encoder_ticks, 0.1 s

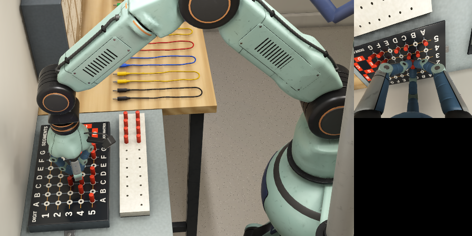R joints -21 33 93 -3 48 -44, 490 190 93, -1 -1 -100, 40 92 -1, 5, tips 0 -11 145, 9 5 145, -9 5 145. Torso joints 288. Base. Camera 57 838 1036, 20 -67 -72, -96 -29 1
1812,2423,3104,2009,2599,1550,5,0,-11,145,9,5,145,-9,5,145,288,0,0,2048

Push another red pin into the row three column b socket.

1798,2462,3070,2010,2591,1563,8,0,6,135,-13,-7,130,13,-7,129,288,0,0,2048
